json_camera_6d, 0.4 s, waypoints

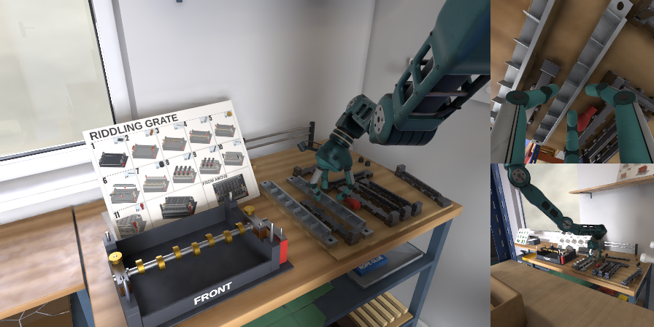R 231 80 938, -2 85 52, 87 -24 44, 50, tips 0 -34 153, 29 17 153, -29 17 152. Base. Camera 562, -1 -89 -46
{"arm": {"position": [0.231, 0.080, 0.938], "rotation": [-0.499, -0.460, 0.734, 0.867, -0.243, 0.436], "gripper": 0.050, "thumb": [0.000, -0.034, 0.153], "index": [0.029, 0.017, 0.153], "middle": [-0.029, 0.017, 0.152]}, "base": [0.000, 0.000, 0.000]}

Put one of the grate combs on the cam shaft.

{"arm": {"position": [0.232, 0.103, 0.949], "rotation": [-0.499, -0.452, 0.739, 0.867, -0.242, 0.437], "gripper": 0.050, "thumb": [0.000, -0.034, 0.153], "index": [0.029, 0.016, 0.153], "middle": [-0.028, 0.016, 0.153]}, "base": [0.000, 0.000, 0.000]}
